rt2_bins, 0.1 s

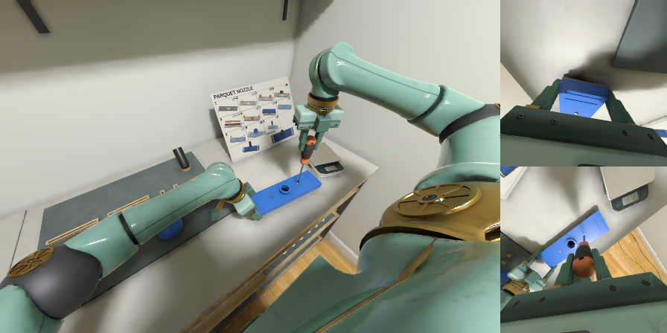R 373 -433 216, 1 -2 -100, -51 -86 1, 31. L 400 -241 28, -7 -43 -90, 99 -15 0, 79. Base. Head -37 44. Camera 154 -49 522, 57 -43 -70, -60 -80 0

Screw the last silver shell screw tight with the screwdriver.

0 128 128 128 128 128 171 204 128 128 128 128 128 128 94 128 128 128 128 128
